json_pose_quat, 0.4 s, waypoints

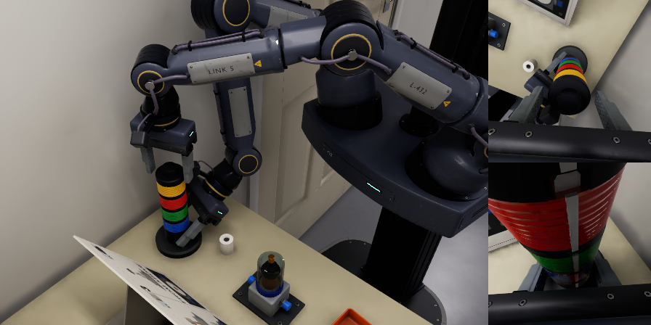R 551 -156 832, 77 -6 -64, -8 -100 0, 55. L 549 -156 1012, -1 0 -100, 57 -82 -1, 72. Base. Camera 822 477 1622, -44 -61 -66, -82 58 1
{"right": {"position": [0.551, -0.156, 0.832], "rotation": [0.017, 0.905, -0.037, 0.423], "gripper": 0.055}, "left": {"position": [0.549, -0.156, 1.012], "rotation": [0.002, -0.955, -0.297, 0.003], "gripper": 0.072}, "base": [0.000, 0.000, 0.000]}

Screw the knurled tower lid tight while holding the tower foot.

{"right": {"position": [0.551, -0.157, 0.832], "rotation": [0.014, 0.906, -0.032, 0.422], "gripper": 0.046}, "left": {"position": [0.548, -0.156, 1.010], "rotation": [0.000, -0.714, -0.700, 0.003]}}
